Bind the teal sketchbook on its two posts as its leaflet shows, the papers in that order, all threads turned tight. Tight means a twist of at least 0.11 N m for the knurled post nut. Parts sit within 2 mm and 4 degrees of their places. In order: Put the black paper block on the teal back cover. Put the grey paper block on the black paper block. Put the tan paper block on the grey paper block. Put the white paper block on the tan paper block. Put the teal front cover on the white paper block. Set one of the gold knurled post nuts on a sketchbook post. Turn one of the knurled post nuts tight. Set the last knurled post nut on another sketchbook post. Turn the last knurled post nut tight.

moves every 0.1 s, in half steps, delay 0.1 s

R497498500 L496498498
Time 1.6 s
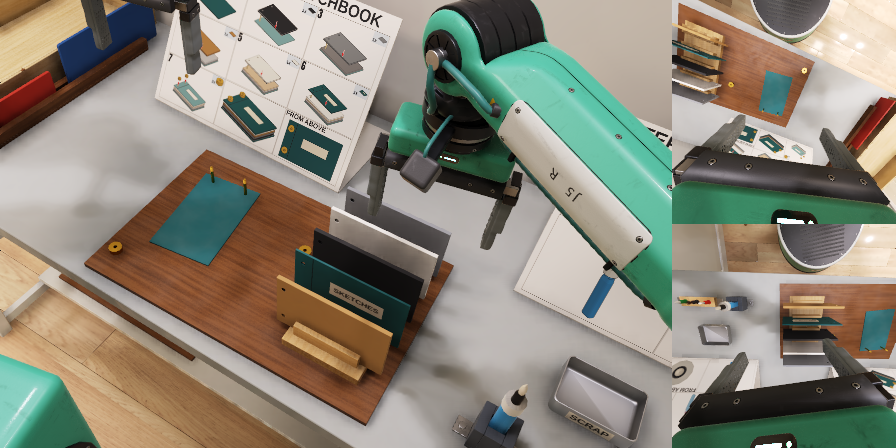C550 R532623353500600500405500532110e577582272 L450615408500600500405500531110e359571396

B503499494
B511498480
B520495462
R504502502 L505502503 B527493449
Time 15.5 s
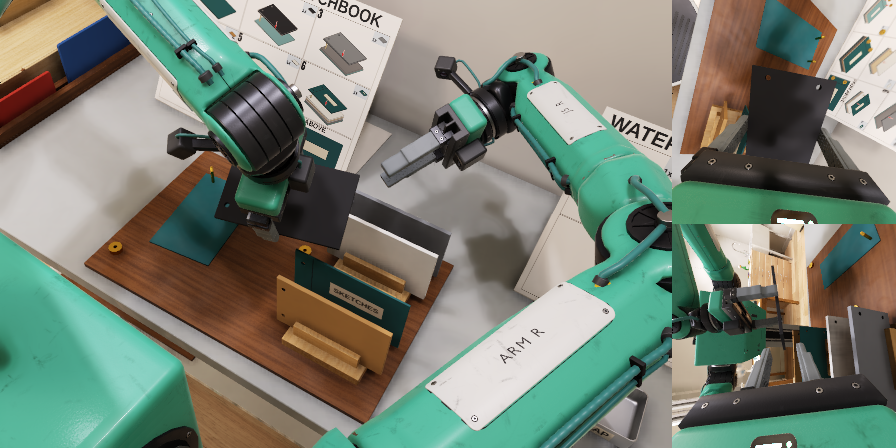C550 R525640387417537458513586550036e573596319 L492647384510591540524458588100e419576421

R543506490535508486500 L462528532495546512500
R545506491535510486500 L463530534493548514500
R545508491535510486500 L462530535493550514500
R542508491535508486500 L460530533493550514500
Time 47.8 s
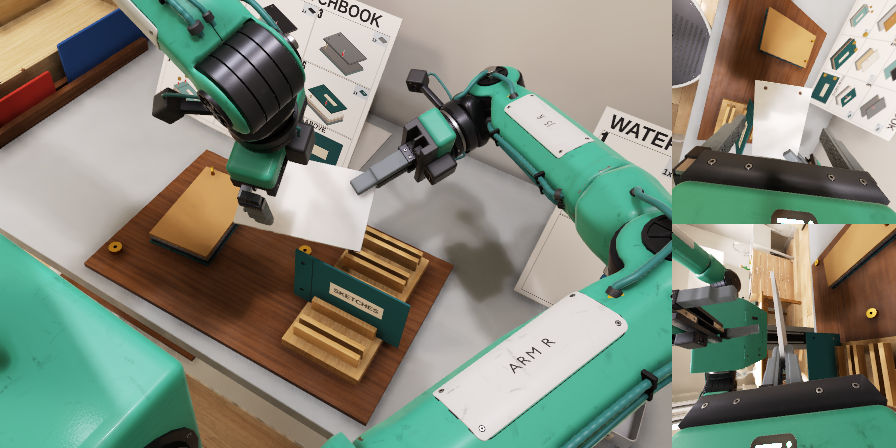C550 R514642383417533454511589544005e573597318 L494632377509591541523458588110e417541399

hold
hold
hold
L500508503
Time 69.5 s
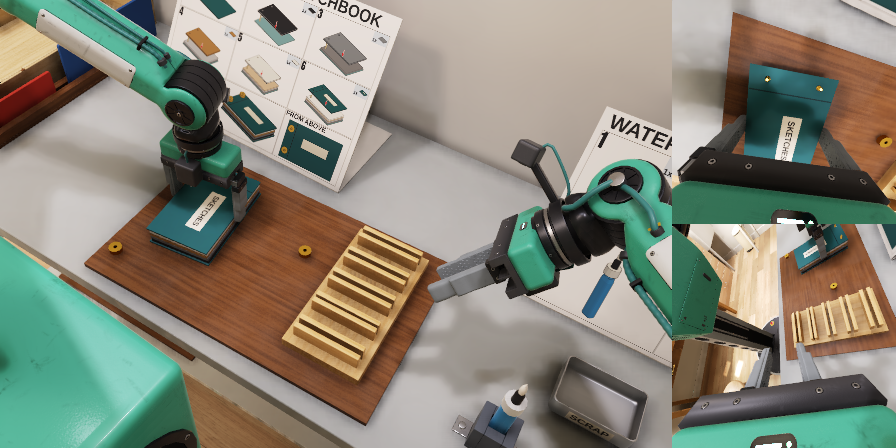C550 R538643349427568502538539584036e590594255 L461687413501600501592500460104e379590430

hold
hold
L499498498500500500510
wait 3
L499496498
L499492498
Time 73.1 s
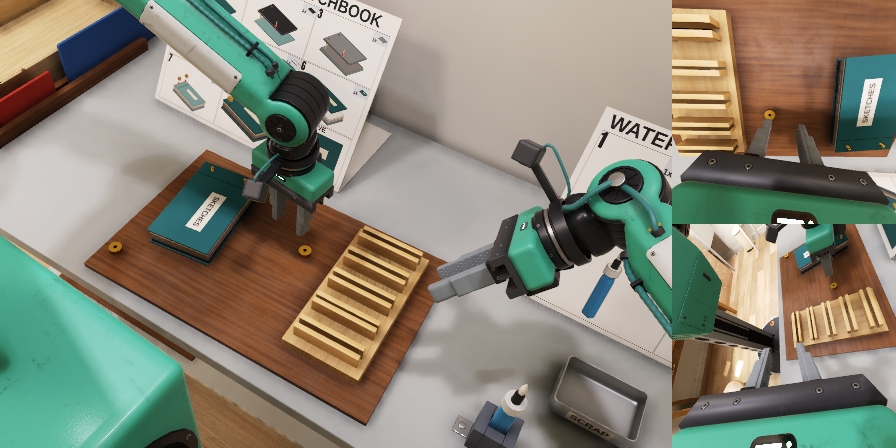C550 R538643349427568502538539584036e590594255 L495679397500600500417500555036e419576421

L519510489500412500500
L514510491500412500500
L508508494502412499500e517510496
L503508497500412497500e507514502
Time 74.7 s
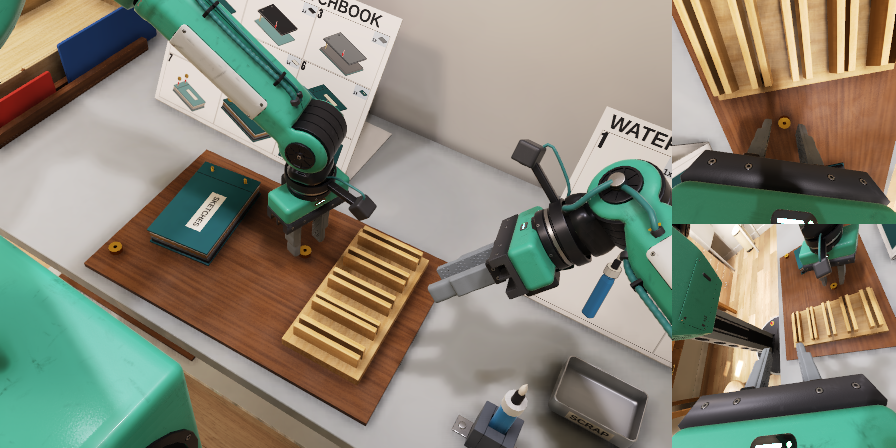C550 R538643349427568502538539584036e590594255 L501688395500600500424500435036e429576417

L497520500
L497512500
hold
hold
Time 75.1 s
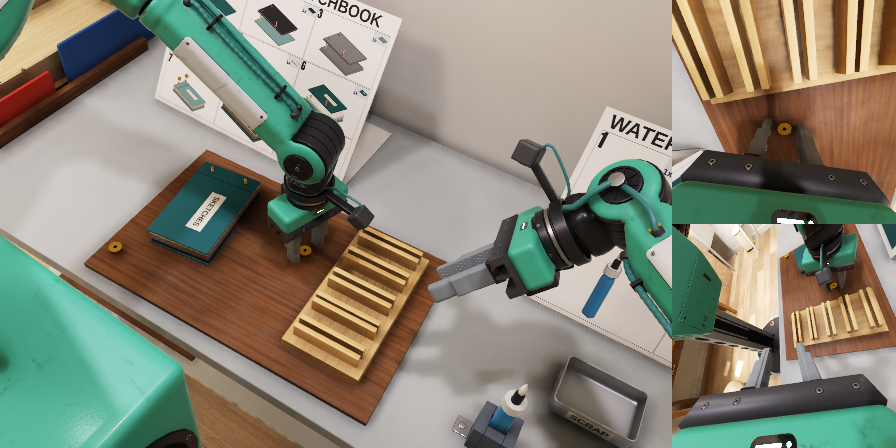C550 R538643349427568502538539584036e590594255 L501692395500600500424500435036e430579417

L499498498500500500479
hold
hold
hold
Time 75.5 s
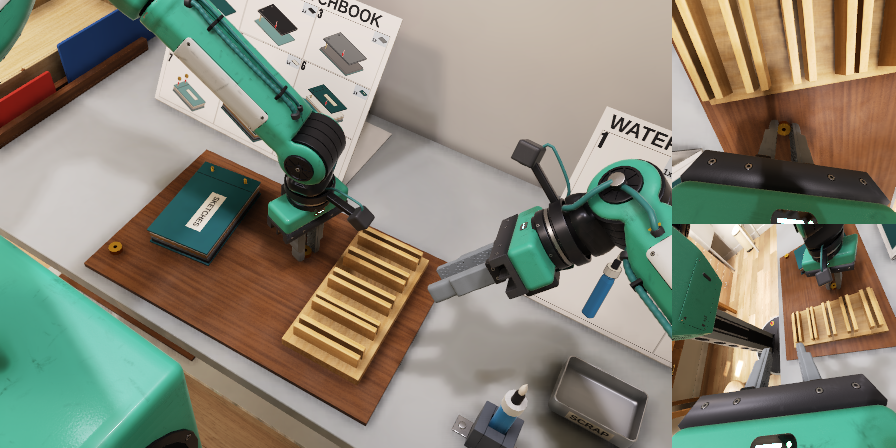C550 R538643349427568502538539584036e590594255 L501692395500600500424500435018e431579417

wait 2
L494484502
L492466506e484480500
L486438512499492498500e472464500
L478420521500484500500e456454500
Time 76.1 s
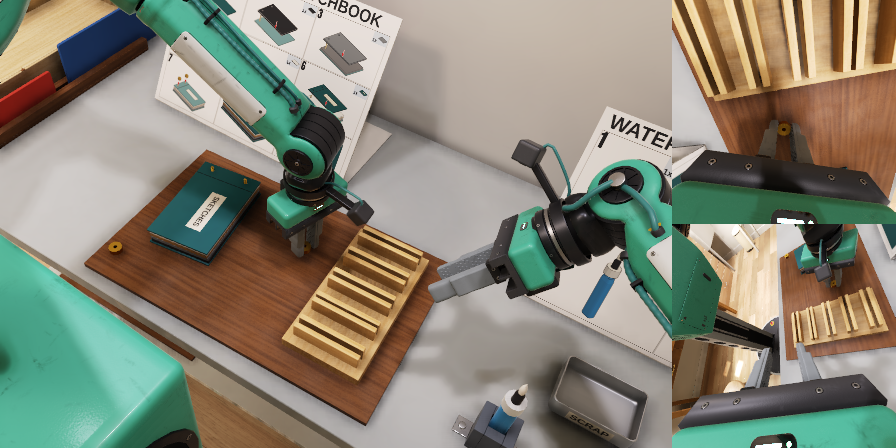C550 R538643349427568502538539584036e590594255 L500688395500600500424500435018e429577417

L460430542500478500500e440462509
L442454562500474500500e428476517
L433480575500470500500e426490521
L429494581500470500500e426500521
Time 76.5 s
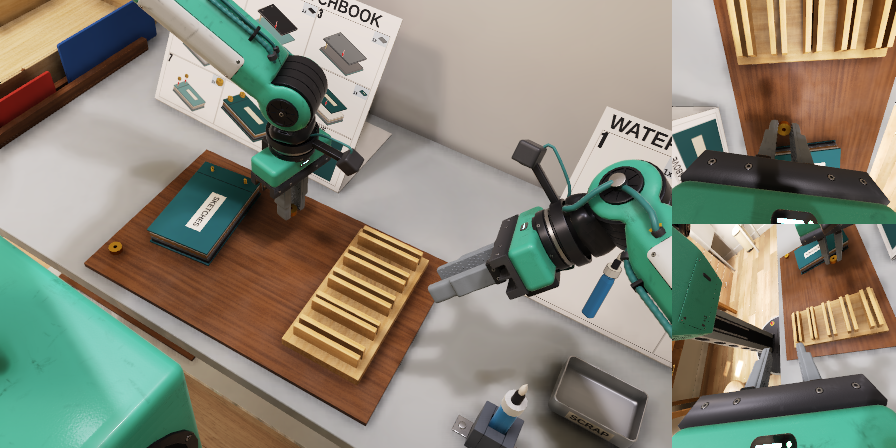C550 R538643348427568502538539584036e590594255 L493675404500600500434500425018e416568419

L432500578500470500500
L437502571500470500500e427528525
L452506551500476500500e441536523
L467510533500484500500e464534517
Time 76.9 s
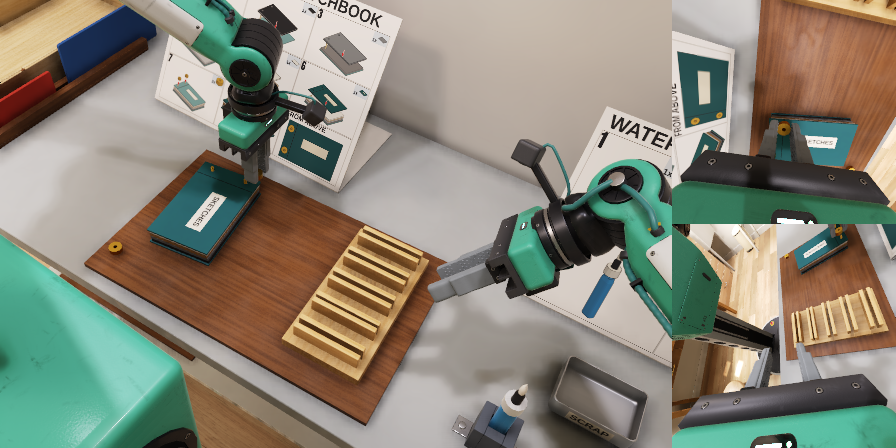C550 R538643349427568502538539584036e590594255 L479675420500600500453500412018e399570423

L484506516500492500500e486520509
Le498510504
hold
hold
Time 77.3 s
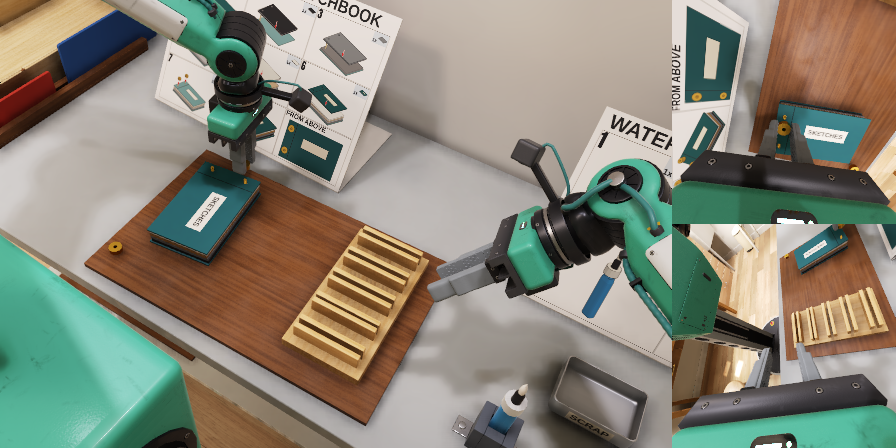C550 R538643349427568502538539584036e590594255 L475676425500600500460500408018e394574425

L499508498
L500516497
L500520497501500502500
L499518498
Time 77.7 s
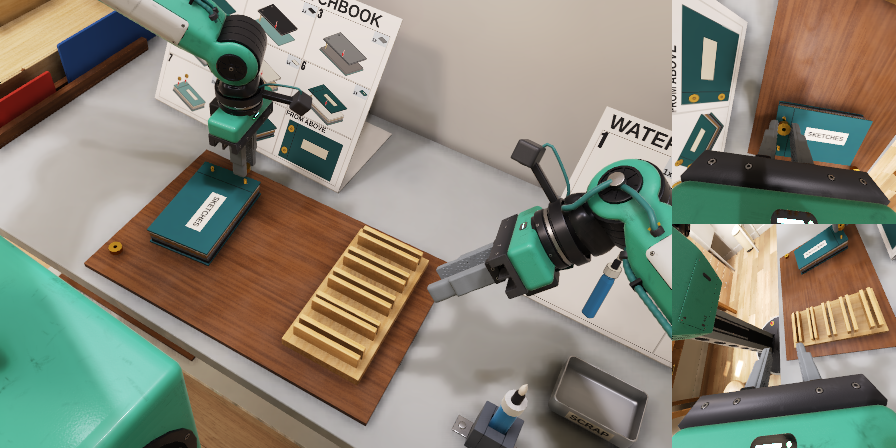C550 R538643349427568502538539584036e590594255 L475678425500600500460500408018e395575426

L499514498
L499510498e496522508
L499508498e495528510
L497508500e495528510
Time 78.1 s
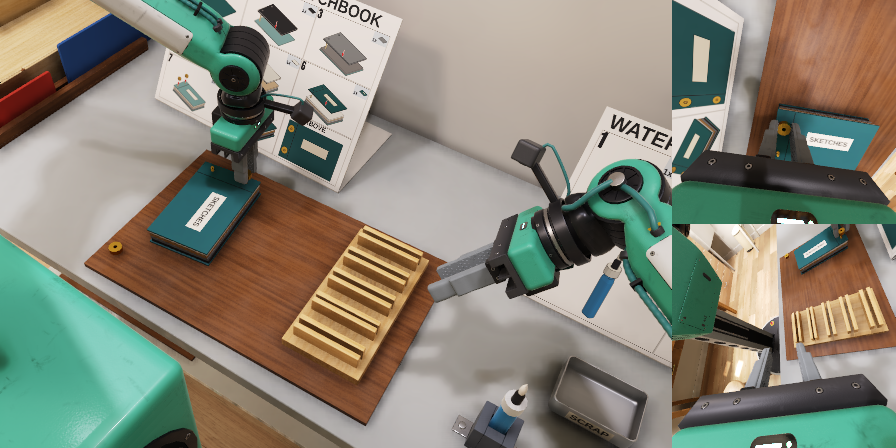C550 R538643349427568502538539584036e590594255 L475682424499600500460500408018e396577427

L499506498e500516506
L499508498
L500504500
hold
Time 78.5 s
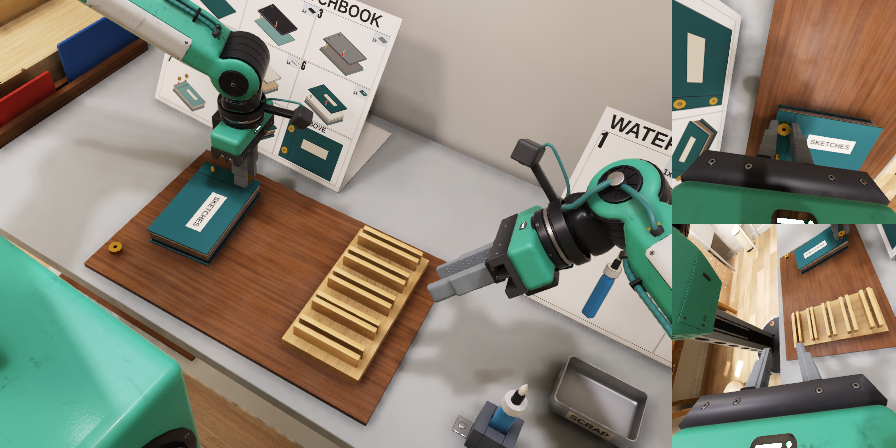C550 R538643349427568502538539584036e590594255 L475684424499600500460500408018e395581428

hold
L497500500499544498500
L499500498499590498500
L499500498500610500500e483540511
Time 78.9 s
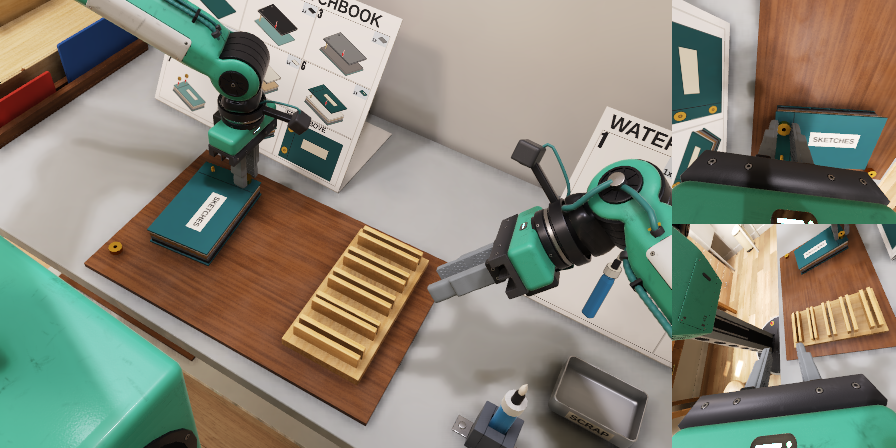C550 R538643349427568502538539584036e590594255 L475684424500600500441500419018e394582428

L500500500500612500500
L498500501500612500500
L498500501500610500500e498516504
L499500498500612500500
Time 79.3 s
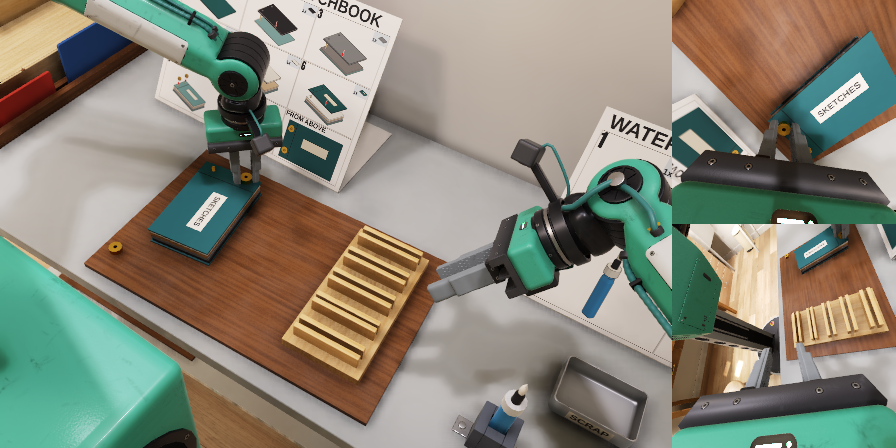C550 R538643349427568502538539584036e590594255 L475684425500600500401500488018e391588430

L499500498500612500500e497512503
L499500498500610500500
L499500498500610500500e501510502
L499500498500610500500
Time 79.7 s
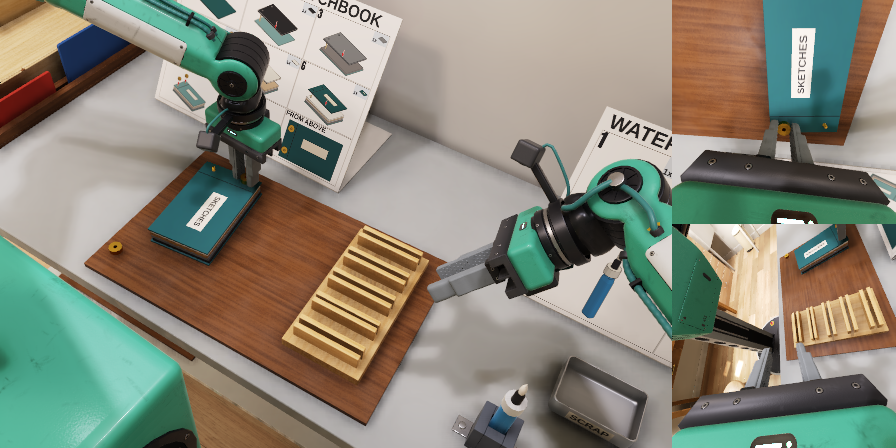C550 R538643349427568502538539584036e590594255 L475684425500600500423500564018e390591430

L499500498500612500500e504510502
L499500498500610500500
L499500498500612500500e501510502
L499500498501612502500
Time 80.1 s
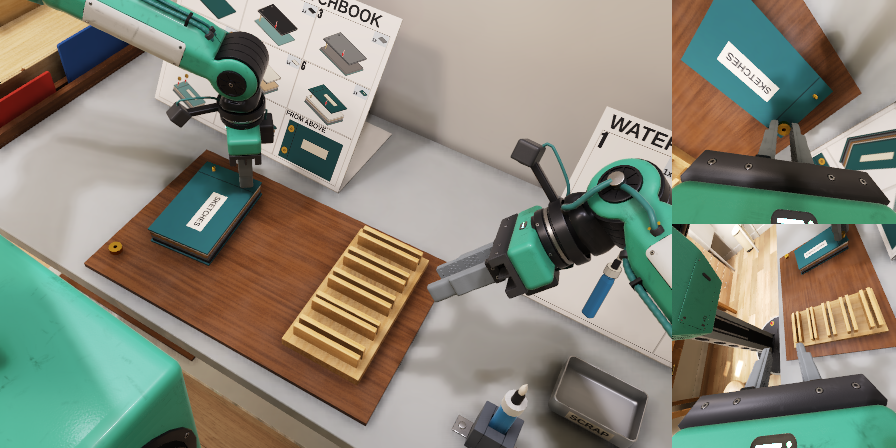C550 R538643349427568502538539584036e590594255 L475684425500600500494500600018e389592431

L499500498501612502500e501508502
L500500497500612500500
L500500497498612501500e501508502
L497500497498612501500
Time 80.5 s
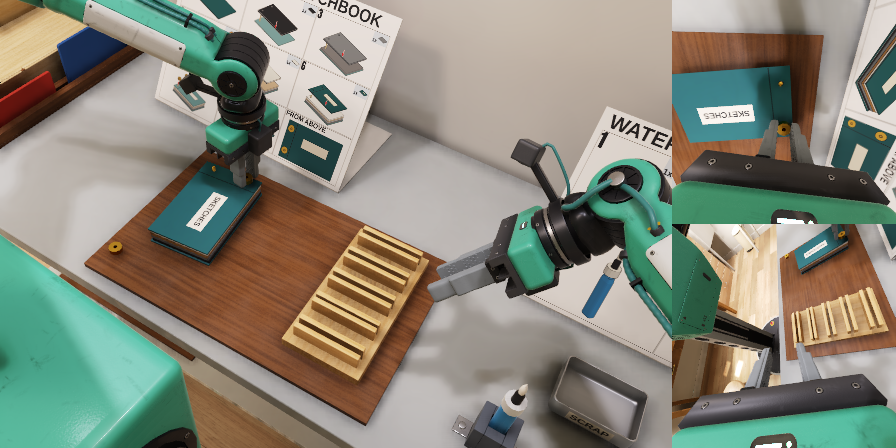C550 R538643349427568502538539584036e590594255 L475684425500600500569500572018e389594431

L497500497500612500500e498508501
L497500497500610500500
L497500497500612500500e506506500
L497500497500610500500
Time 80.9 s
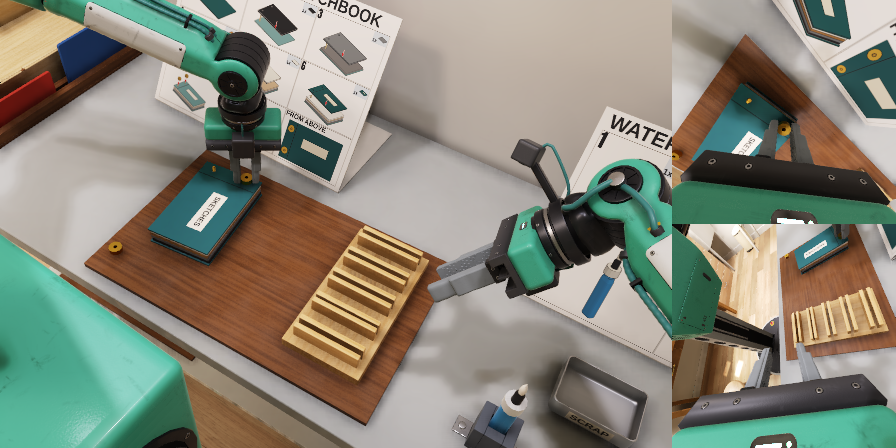C550 R538643349427568502538539584036e590594255 L475684425500600500600500498018e388596431

L497500497500612500500e506508500
L497500497498612501500
L496500498498610501500e506508500
L496500498500610500500
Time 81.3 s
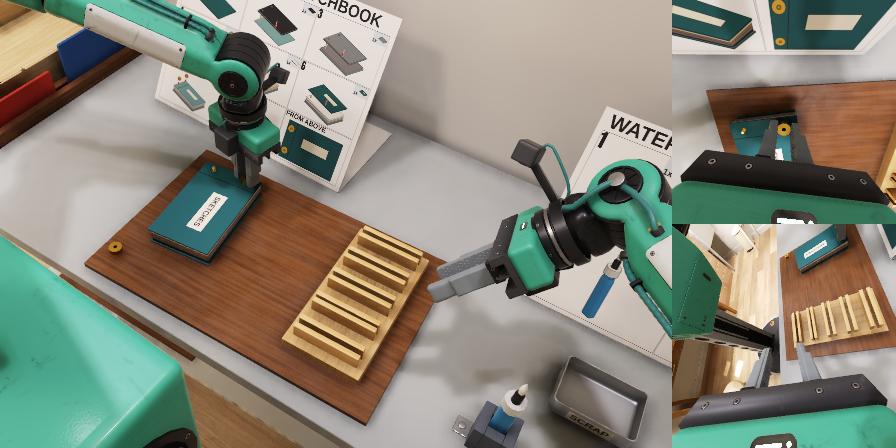C550 R538643349427568502538539584036e590594255 L475684425500600500567500426018e388596431

L496500498500604500500e503504500
L496500498500566500500
hold
hold
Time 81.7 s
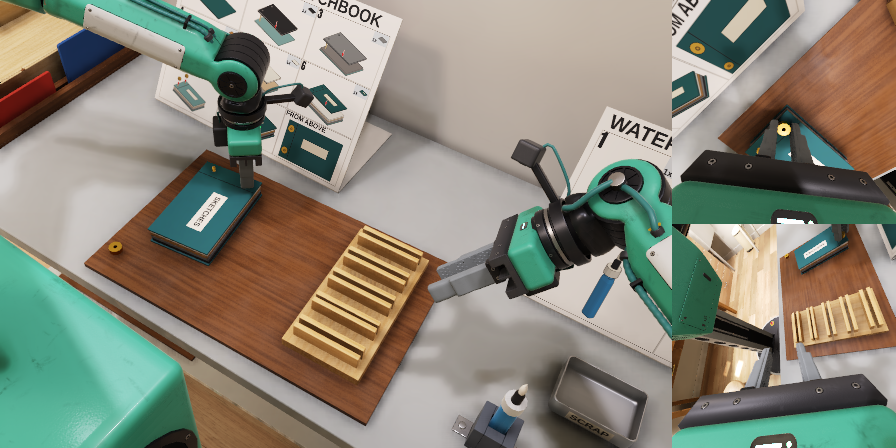C550 R538643349427568502538539584036e590594255 L475684425500600500513500401018e388597431

hold
L496500498498498501508
hold
hold
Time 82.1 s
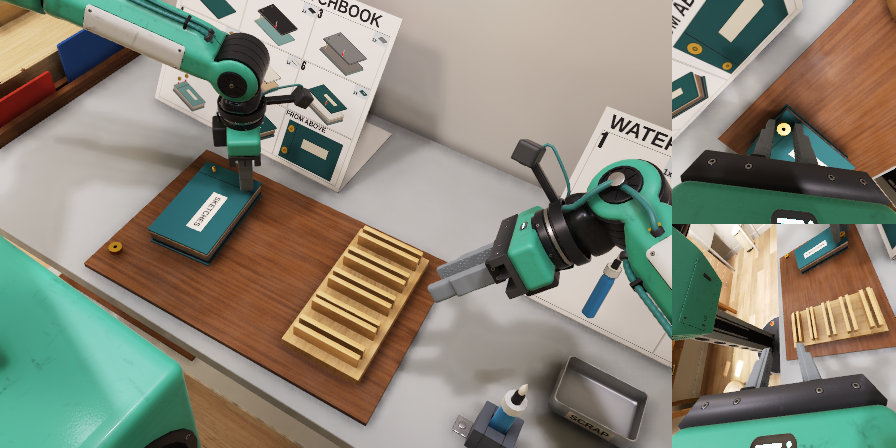C550 R538643349427568502538539584036e590594255 L475684424500600500513500401026e388597431

hold
L500498500502476499500
L498498501502432499500
L497500500500398500500e503498500
L497500500500388500500
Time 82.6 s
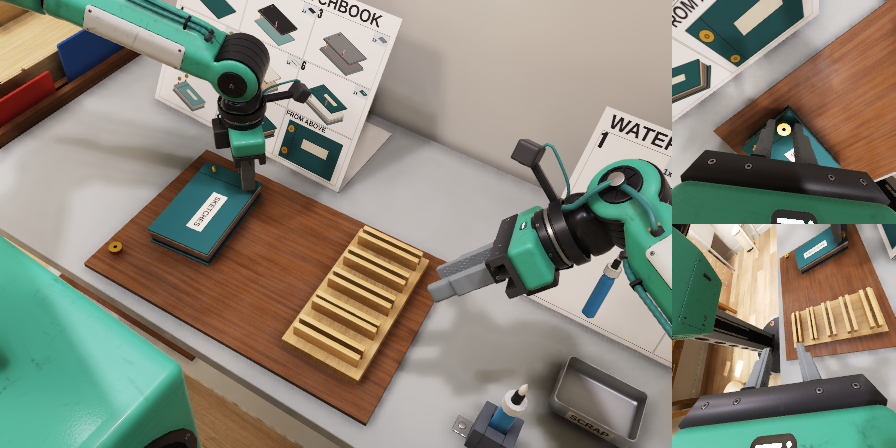C550 R538643349427568502538539584036e590594255 L475684425500600500535500406026e388597431

L499498498500388500500e507496499
L499498498500386500500
L499498498502386499500e507496499
L497498500502388499500
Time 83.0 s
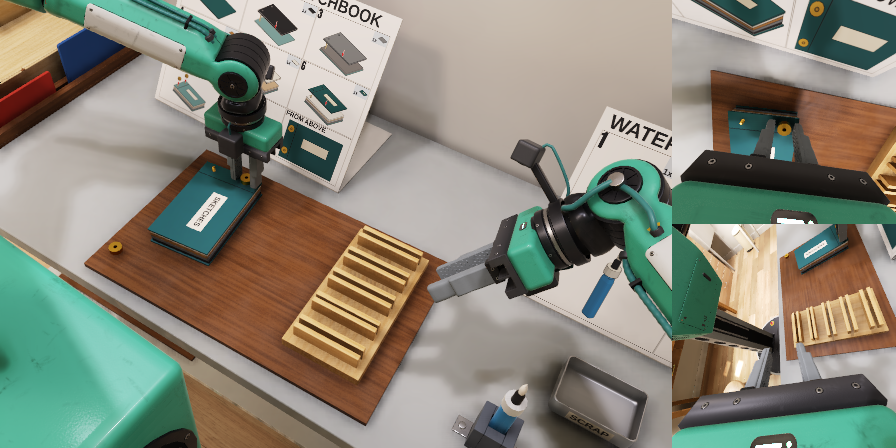C550 R538643349427568502538539584036e590594255 L475684425500600500593500463026e388596431

L497498500500386500500e507494499
L497500500500386500500
L499498498500388500500e507494499
L499498498500386500500
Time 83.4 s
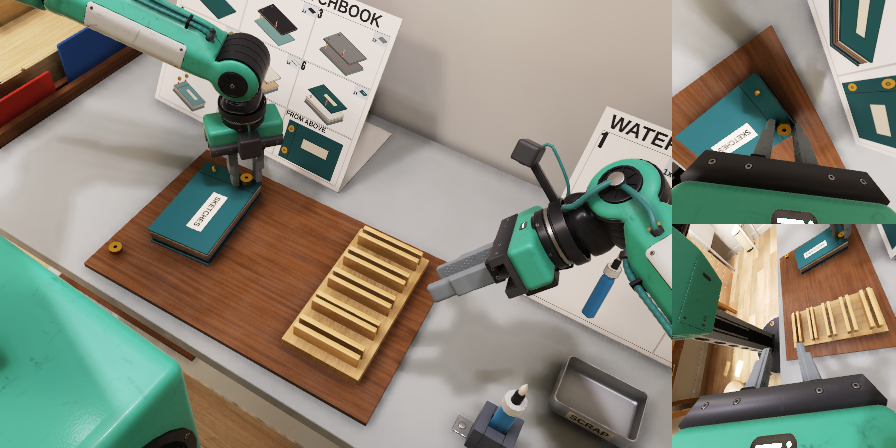C550 R538643349427568502538539584036e590594255 L475684425500600500590500544026e389595431

L499498498502386499500e504494499
L499498498502386499500
L499498498500388500500e504492499
L497498500499388498500
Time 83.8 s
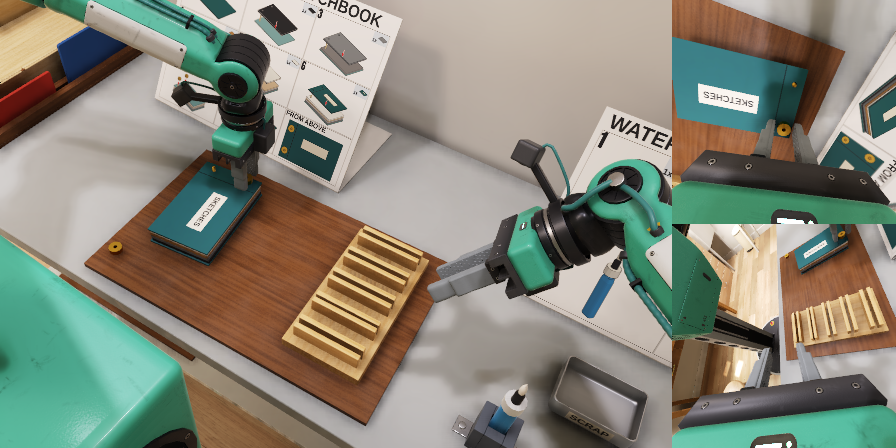C550 R538643349427568502538539584036e590594255 L475684425500600501527499596026e389594431

L497498500500388497500e502492499
L497500500502386499500
L499498498500386500500e512492498
L499498498500388500500
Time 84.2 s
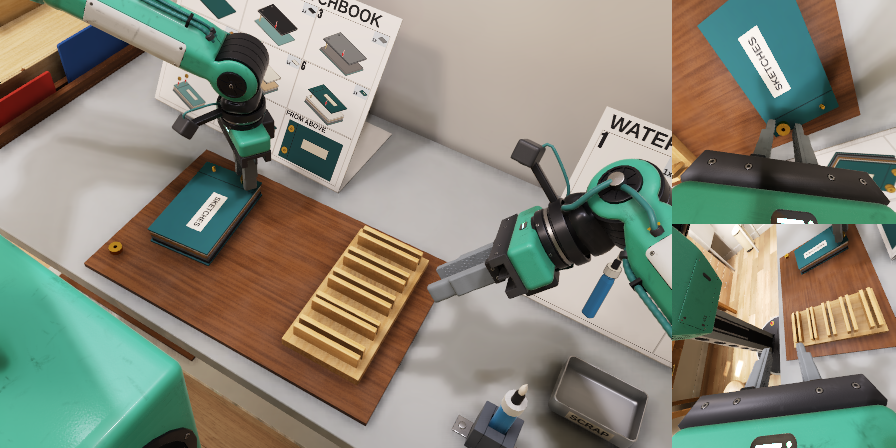C550 R538643349427568502538539584036e590594255 L475684425500600501447500585026e390592431

L499498498500386500500e504494499
L497500500499386498500
L497498500500386497500e506490498
L497498500502386499500
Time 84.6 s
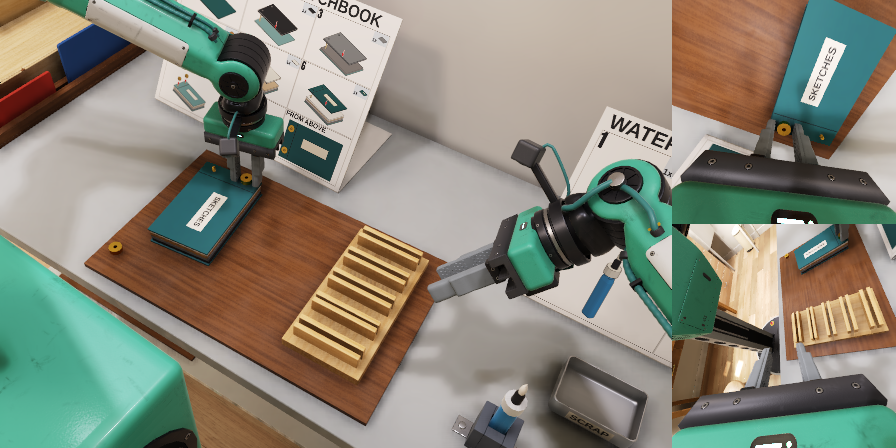C550 R538643349427568502538539584036e590594255 L475684425500600500402500518026e391590430

L499498498500386500500e510488497
L499498498500386500500
L499498498502412499500
L499498498502458499500
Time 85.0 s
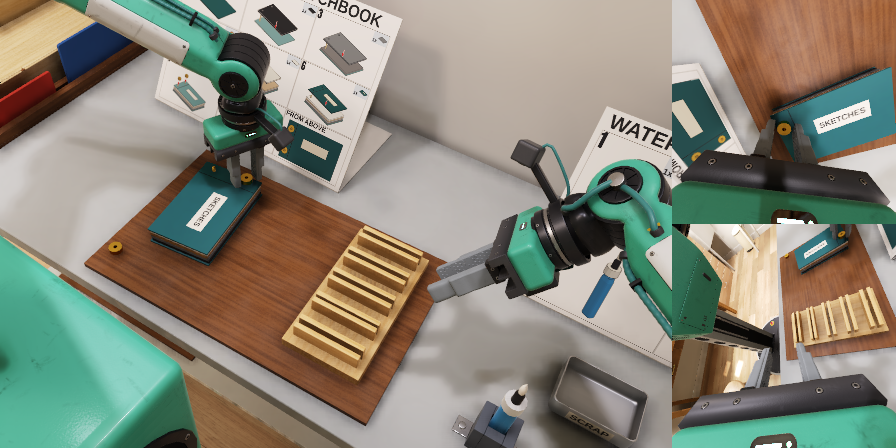C550 R538643349427568502538539584036e590594255 L475684425500600500421500438026e392587430

hold
L497498500
L497498500500500500489
hold
hold
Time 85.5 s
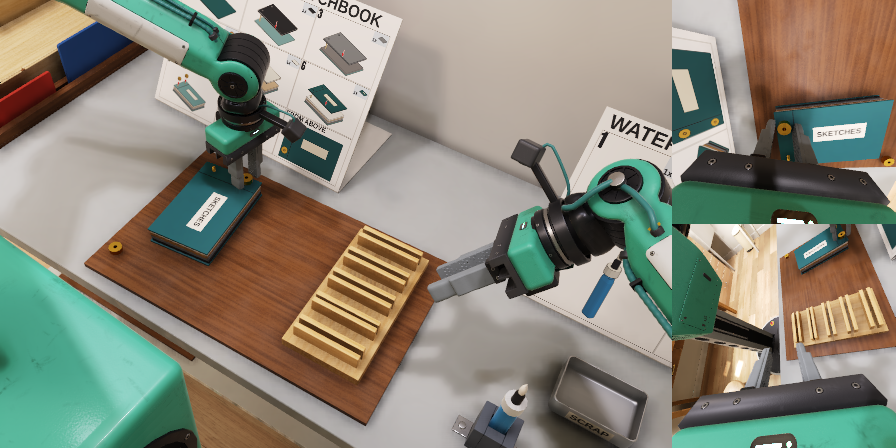C550 R538643349427568502538539584036e590594255 L475684425500600501434500424026e392587430

hold
hold
hold
hold
hold
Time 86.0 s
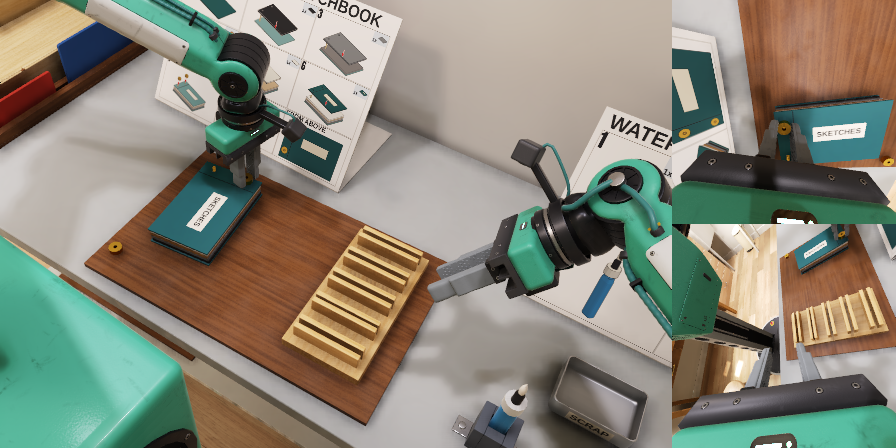C550 R538643349427568502538539584036e590594255 L475684425500600500434500425018e392587429

L499498498500508500500
L499498498500544500500e501504502
L499498498500582500500
L497498497498602501500e500512503
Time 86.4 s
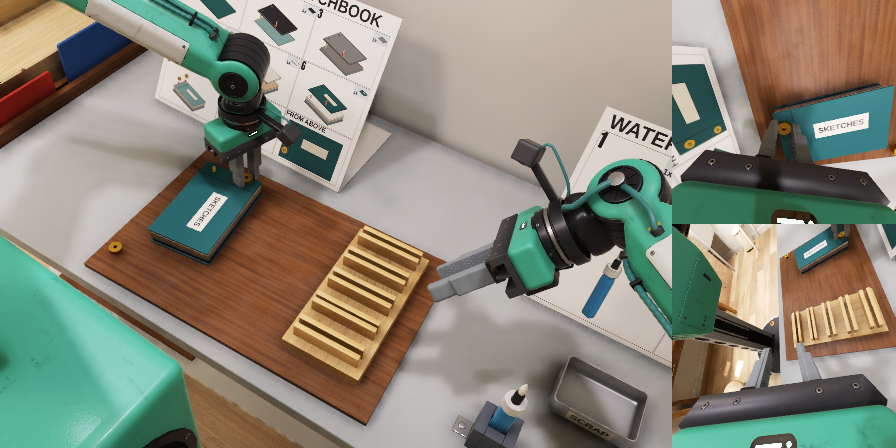C550 R538643349427568502538539584036e590594255 L475684425500600501420500441018e392587430

L496498498498606501500
L497498500500606500500e497512503
L497498500500604500500
L497498500500604500500e501510502
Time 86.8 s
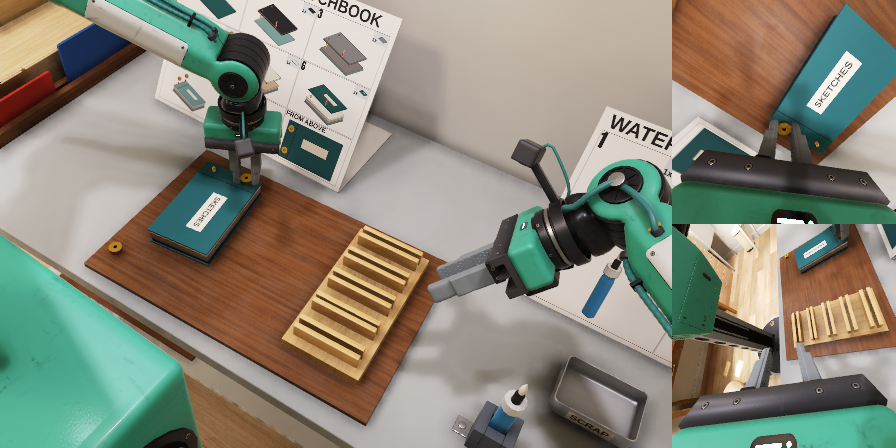C550 R538643349427568502538539584036e590594255 L475684425500600500401500514018e391590430

L497498500498604501500
L499498498498606501500e501508502
L499498498500608500500
L499498498500606500500e501508502
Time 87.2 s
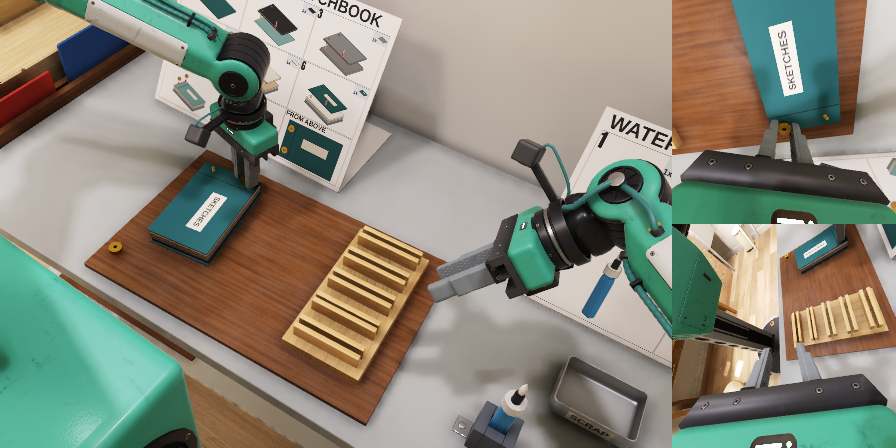C550 R538643349427568502538539584036e590594255 L475684425500600500439500579018e390592431

L497498500500606500500
L497498500501604502500e501508502
L497498500500606500500
L499498498500606500500e501508502
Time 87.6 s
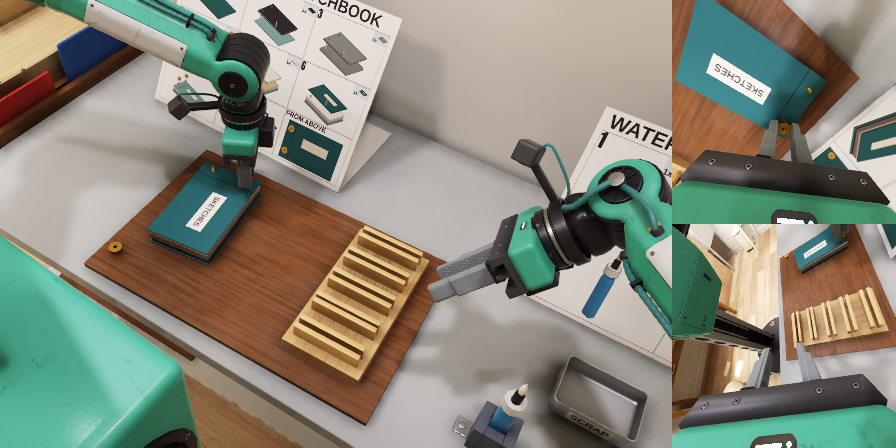C550 R538643349427568502538539584036e590594255 L475684425500600500513500599018e389593431

L499498498500606500500
L499498498500606500500e503504500
L497498500500606500500
L497498500500604500500e503504500
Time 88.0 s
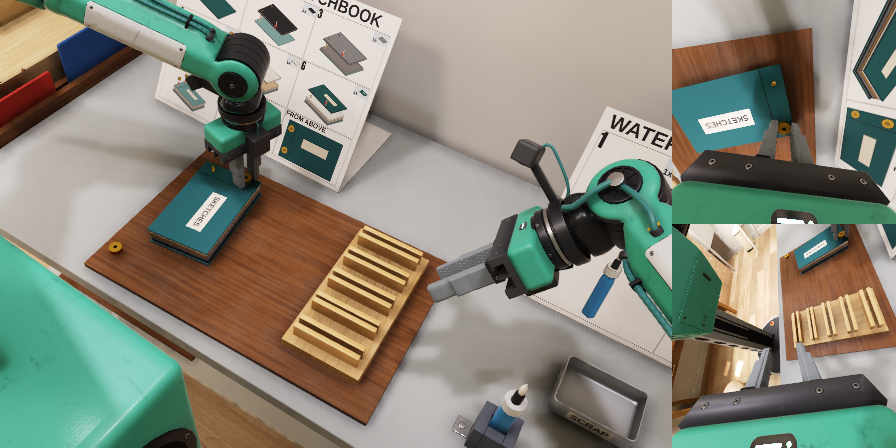C550 R538643349427568502538539584036e590594255 L475684424500600500579500561018e389595431

L497498500500604500500
L499498498500606500500
L500498500500608500500e501508502
L500498500500606500500
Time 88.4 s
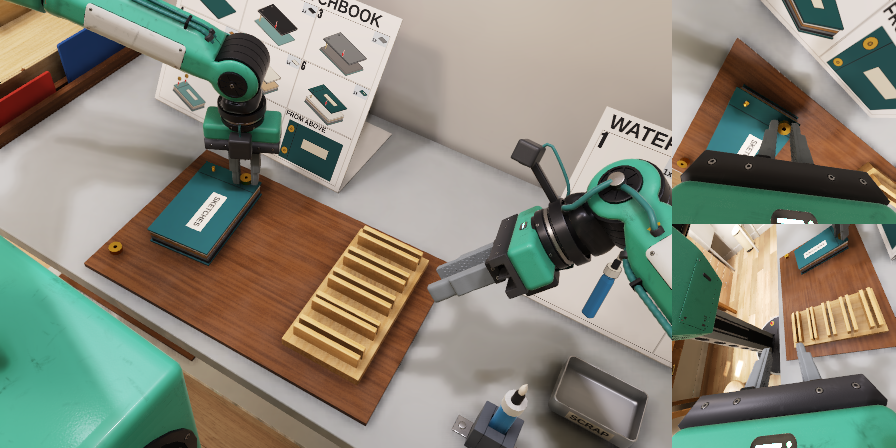C550 R538643349427568502538539584036e590594255 L475684424500600500599500488018e388596431

L500498500500606500500e503502500
L497498500500606500500
L499498498502604499500e503504500
L499498498500604500500
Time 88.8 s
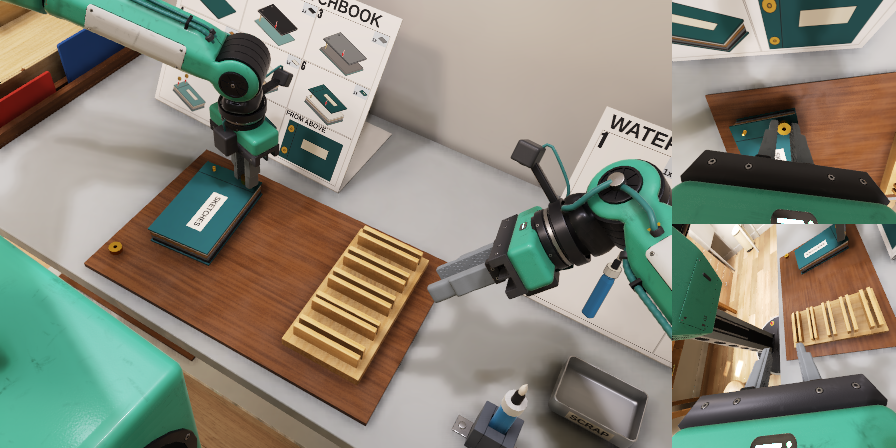C550 R538643349427568502538539584036e590594255 L475684425500600500562500422018e388597431

L499498498500600500500
L499498498500564500500
Le503500500
L497498500500504500500
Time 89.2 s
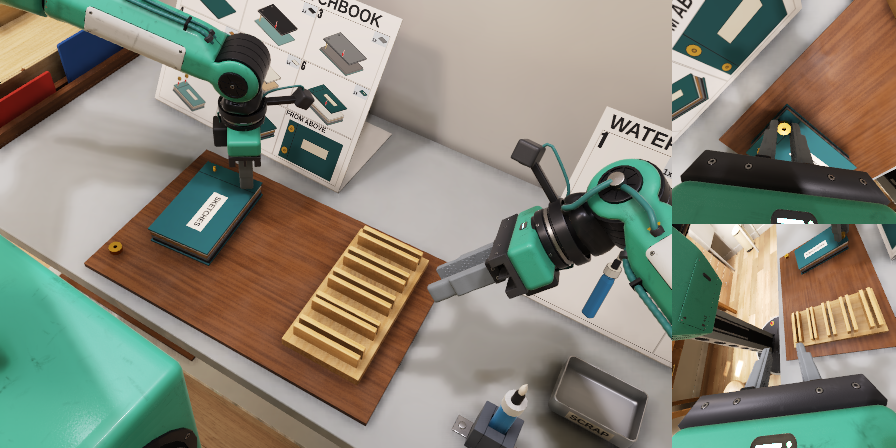C550 R538643349427568502538539584036e590594255 L475684425500600500510500401018e388598432

hold
hold
L497498500500500500508
hold
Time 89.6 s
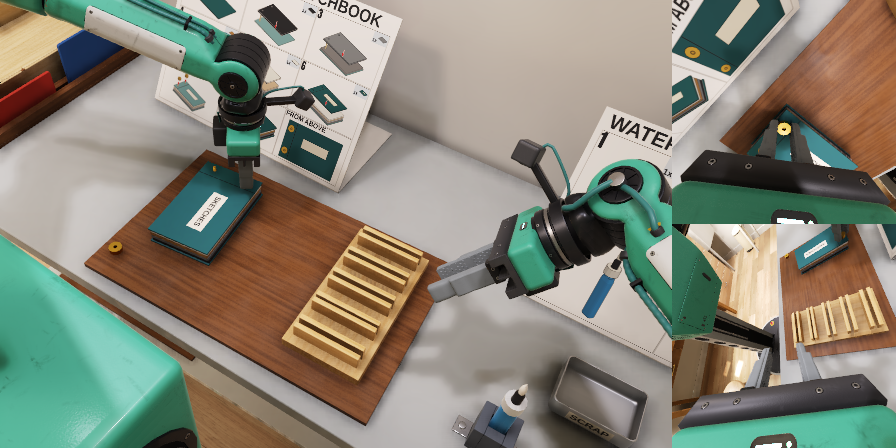C550 R538643349427568502538539584036e590594255 L475684425500600500509500400018e388598432

hold
hold
L499498498500492500500
L499498498500452500500
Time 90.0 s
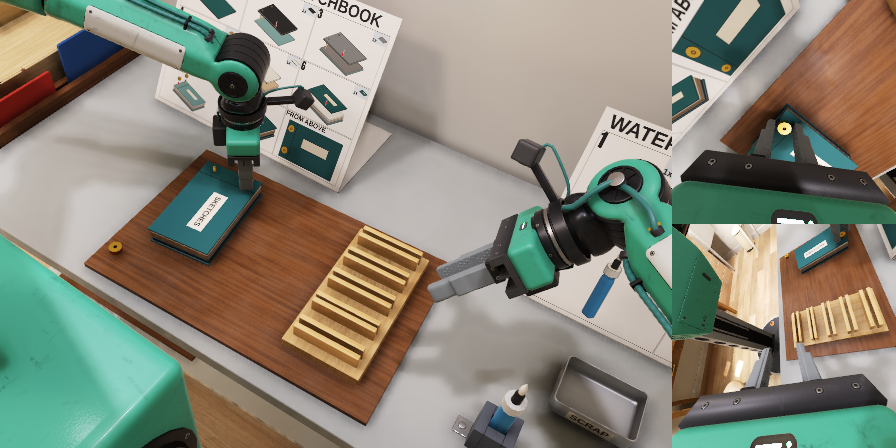C550 R538643349427568502538539584036e590594255 L475684425500600500510500400026e388598432

L499498498500412500500e507496499
L499498498502392499500
L499498498502386499500e504494499
L497498500500388497500
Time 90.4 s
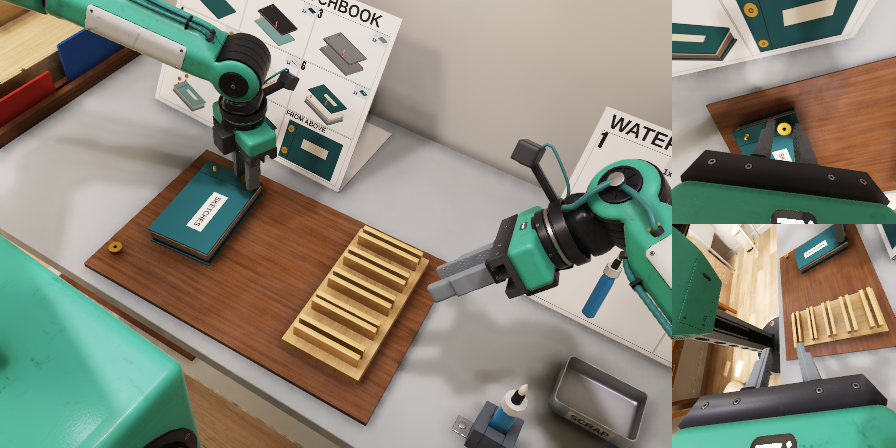C550 R538643349427568502538539584036e590594255 L475684425500600500568501426026e388597431

L497498500499388498500e507496499
L499498498500388500500
L499498498500386500500
L496500498500388500500e504496499
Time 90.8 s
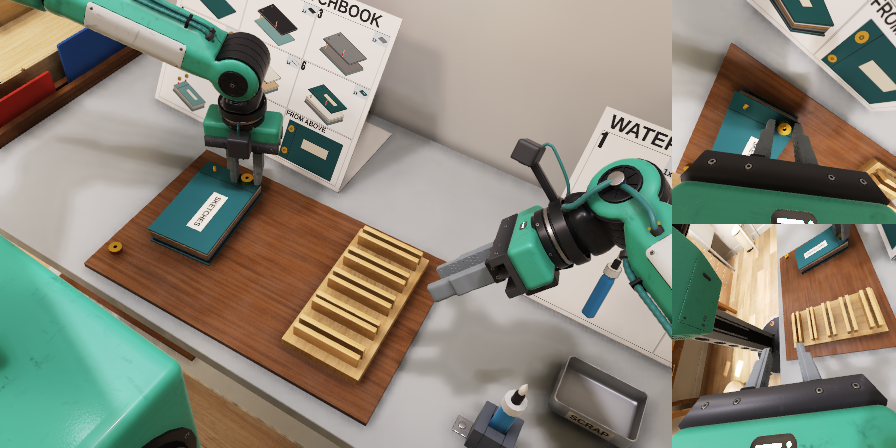C550 R538643349427568502538539584036e590594255 L475684425500600500600500501026e389596431

L497498500502388499500
L499496498502388499500e504492499
L499498498500386500500
L499498498500386500500e507494499
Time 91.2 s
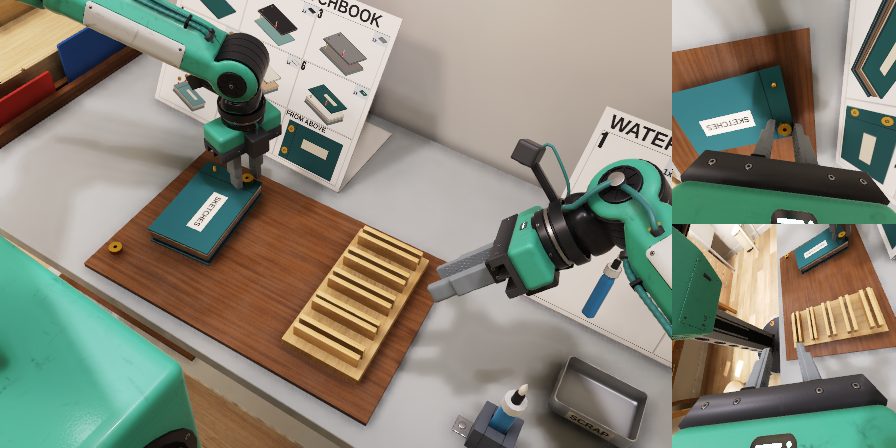C550 R538643349427568502538539584036e590594255 L475684424500600500567500574026e389594431

L499498498500386500500
L497498500500386500500e504492499
L497500500499388498500
L499498498502388499500e504494499
